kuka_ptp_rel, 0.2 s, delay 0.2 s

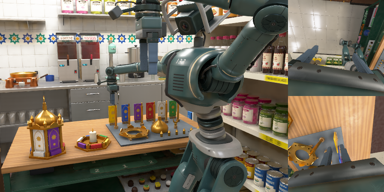R joints 73 83 -81 54 93 -82 -40, 351 -701 171, 0 0 -100, 17 -99 0, 26. L joints 9 124 20 109 133 -102 28, 305 359 484, 0 0 -100, 0 -100 0, 110. Torso joints 437. Base. Camera 429 1016 538, -17 -97 -19, -99 17 -1

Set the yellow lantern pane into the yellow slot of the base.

R: PTP_REL {A1 -2.03, A2 -0.60, A3 -0.63, A4 -0.73, A5 1.40, A6 2.30, A7 -0.39}
